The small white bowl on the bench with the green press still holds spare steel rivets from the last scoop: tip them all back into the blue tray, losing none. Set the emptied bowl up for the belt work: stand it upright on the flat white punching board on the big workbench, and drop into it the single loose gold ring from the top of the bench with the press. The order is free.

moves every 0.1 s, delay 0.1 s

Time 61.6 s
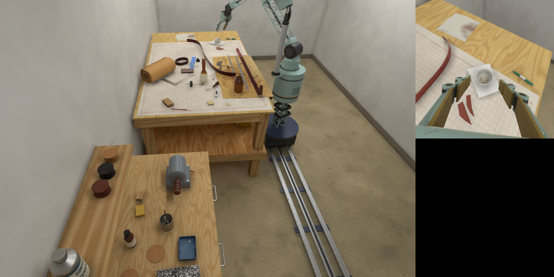C542 R546765999475586545587500549090e637638946

hold
hold
hold
hold
hold
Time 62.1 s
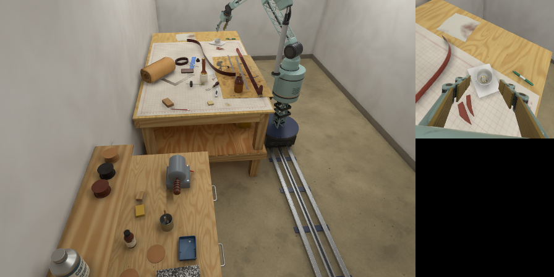C542 R546765999475586545587500549090e637638946

done
